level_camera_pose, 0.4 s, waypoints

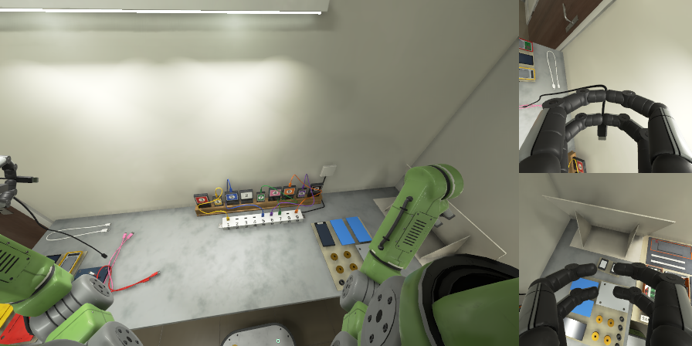R 537 473 328, 60 76 26, 40 -1 -92, 20, tips 19 -18 131, 18 18 131, -18 18 130, -18 -18 131. L -584 283 276, -56 45 69, 13 -78 61, 0, tips 18 6 131, 18 -6 131, -18 -11 131, -18 4 131. Base. Camera 808, 1 69 72, 100 -1 0
R634618332560576526540499408020t500500500i500500500m500500500r500500500 L354571319444545569513422561000t500500500i500500500m500500500r500500500 B500500500

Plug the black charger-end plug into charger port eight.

R637620332559577525540499408020t500499500i500501500m500499499r500501500 L357569319443545569514422561000t500475477i500535463m500535467r500466464 B496411500
